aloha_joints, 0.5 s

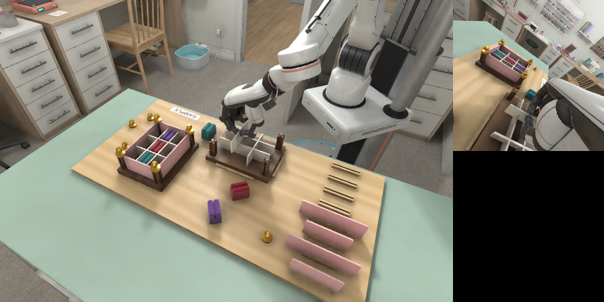R joints -30 15 105 -61 73 83, 593 165 84, -1 2 -100, 61 -79 -2, 0, tips 24 56 154, 26 76 156, 9 64 89, -15 61 80, -31 58 75. Torso joints 393. Camera 853 740 632, -25 -67 -70, -94 35 1
[-0.523, 0.253, 1.832, -1.071, 1.272, 1.446, 0.00, 0.024, 0.056, 0.154, 0.026, 0.076, 0.156, 0.009, 0.064, 0.089, -0.015, 0.061, 0.080, -0.031, 0.058, 0.075, 0.393]

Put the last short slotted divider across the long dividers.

[-0.495, 0.267, 1.828, -1.011, 1.231, 1.422, 0.00, 0.026, 0.062, 0.151, 0.027, 0.070, 0.153, 0.009, 0.063, 0.089, -0.015, 0.061, 0.079, -0.030, 0.058, 0.076, 0.393]
